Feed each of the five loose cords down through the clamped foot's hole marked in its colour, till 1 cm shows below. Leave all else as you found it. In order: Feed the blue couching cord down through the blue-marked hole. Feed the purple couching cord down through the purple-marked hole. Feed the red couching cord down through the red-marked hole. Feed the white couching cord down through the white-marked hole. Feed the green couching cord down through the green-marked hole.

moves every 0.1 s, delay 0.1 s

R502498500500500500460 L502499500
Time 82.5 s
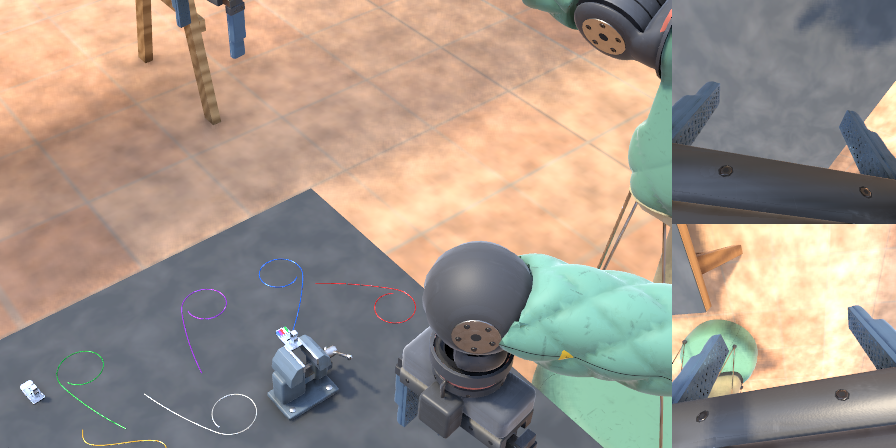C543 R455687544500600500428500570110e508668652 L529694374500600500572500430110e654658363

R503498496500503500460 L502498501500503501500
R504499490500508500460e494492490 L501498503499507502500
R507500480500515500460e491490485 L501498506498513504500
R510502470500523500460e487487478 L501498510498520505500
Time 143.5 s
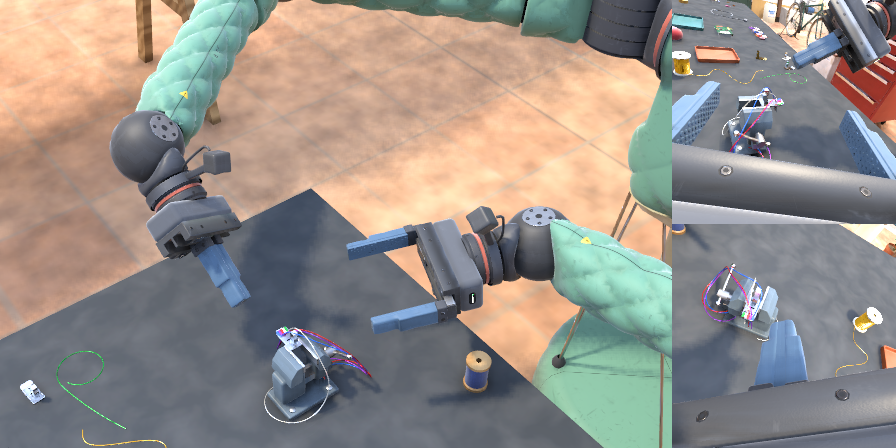C543 R472705432552554434463444426000e481678590 L507703436403511478478500598110e650676362

R485495492496480529500
R485499493497479527500
R485500493497477526514
R486500493498476525500
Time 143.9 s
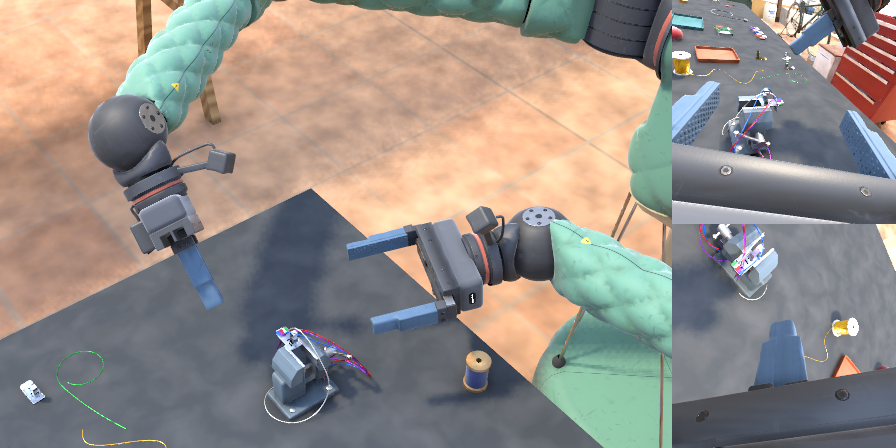C543 R464704429543573446518435426000e480672578 L507703436403511478478500598110e650676362

R486500493498476524500
R485500493499474523500
R485501493500473522500e502493466
R485500493501472521500
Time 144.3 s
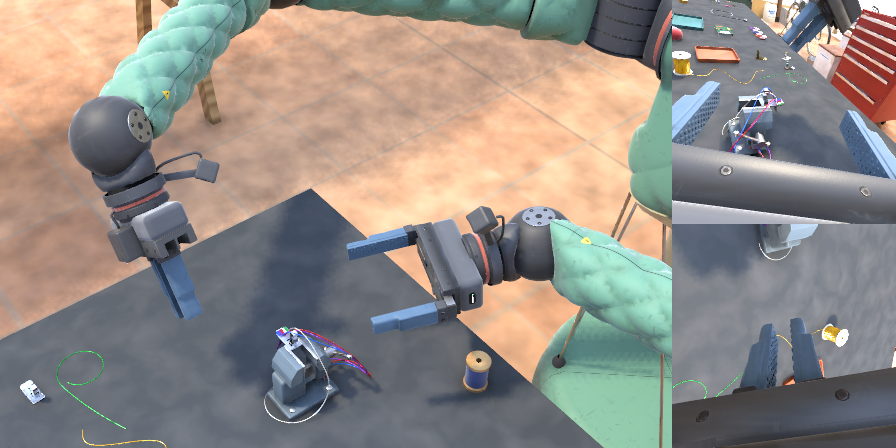C543 R457705426533585459565448445014e481668567 L507703436403511478478500598110e650676362

R485499494501472520500
R485499493502471519500
R485500494503471518500
R486499494504470516500
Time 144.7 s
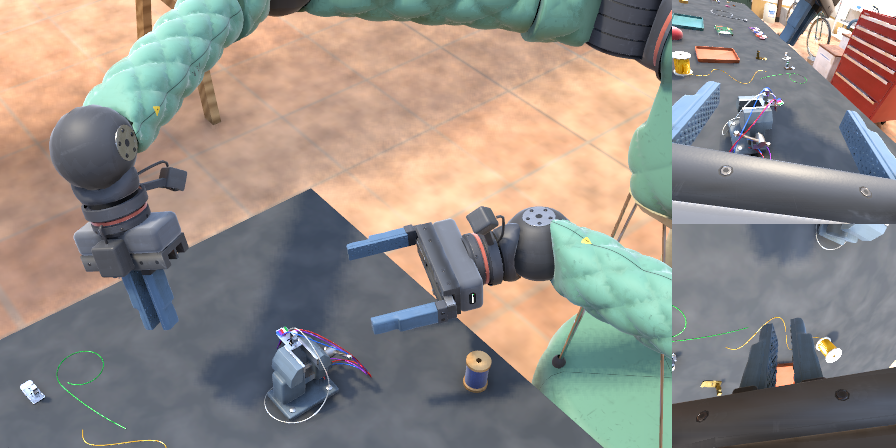C543 R451706423524593471592469475014e481666558 L507703436403511478478500598110e650676362

R485499494505469515500
R485501493506468514500e508495461
R485505493506468513500e508497462
R485511492504467511500
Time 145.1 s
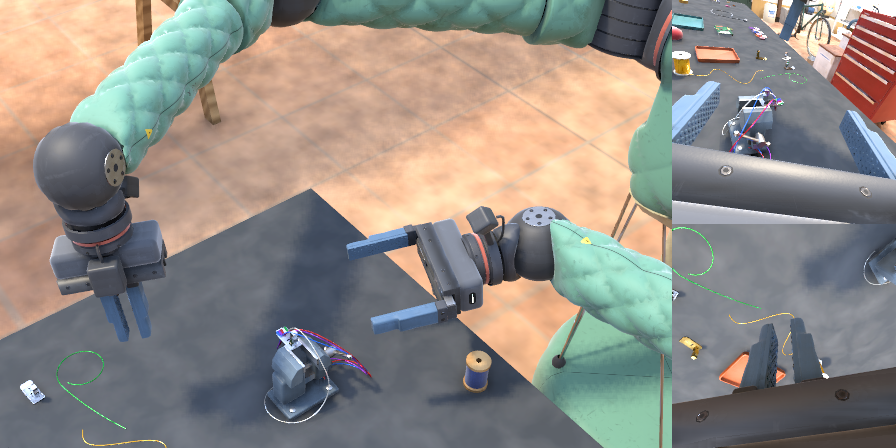C543 R444707420512598486598490519014e484663546 L507703436403511478478500598110e649676362

R485519492503467508500
R484525492503466506500
R485527492503466505500
R489528493503472504500
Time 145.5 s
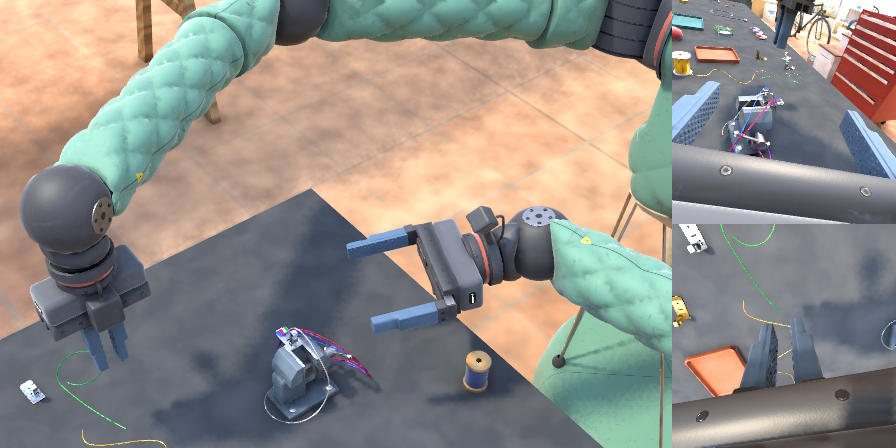C543 R436715417504600495576500564014e486665536 L507703436403511478478500598110e649675362

R492528495502479504500
R496524497501488502500
R500517499
R501509500
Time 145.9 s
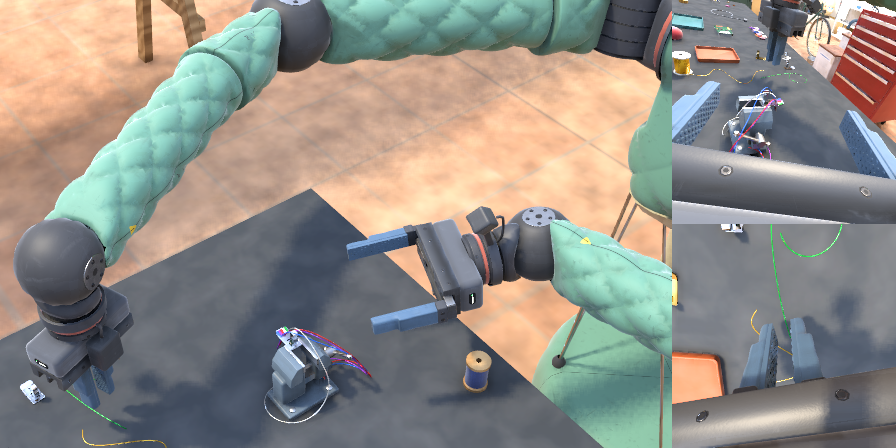C543 R432727414501600499552500586014e487671530 L507703436403511478478500598110e649675362

R501501501500500501500
hold
hold
R502504500501501500500
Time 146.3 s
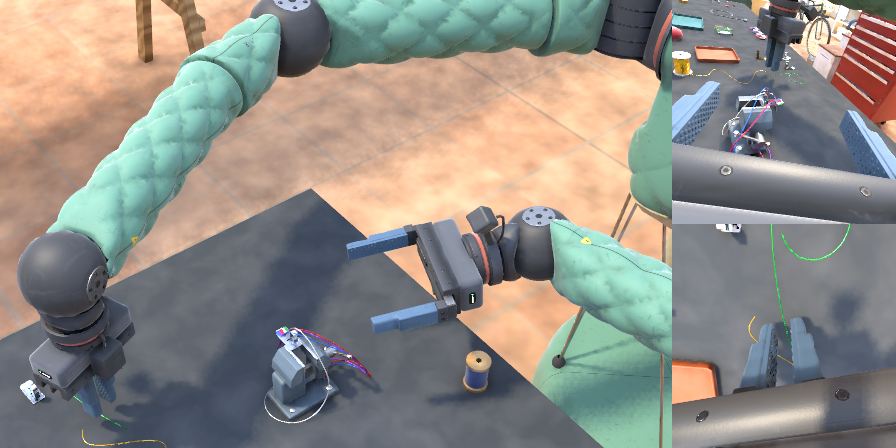C543 R432730414500600500551500586014e486672530 L507703436403511478478500598110e649675362

R503510500501501499500
R502512501501500499500
R501510501
R502506500
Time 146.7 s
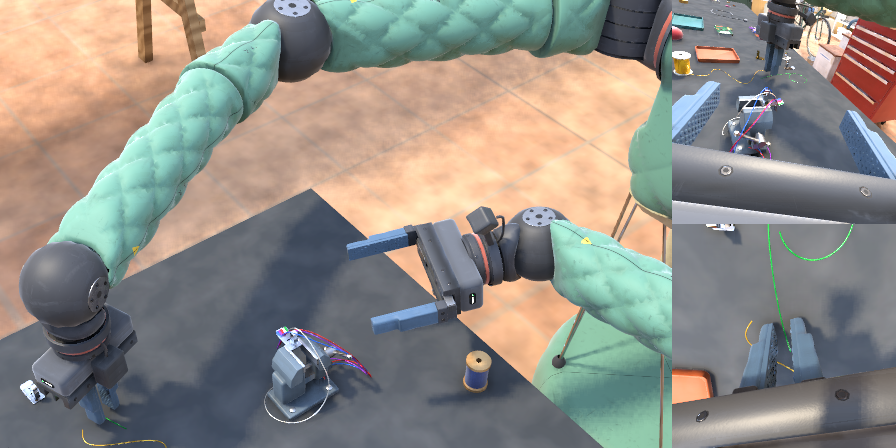C543 R432734414502600501552498586014e486674529 L507703436403511478478500598110e649675362

hold
R501498500
hold
hold
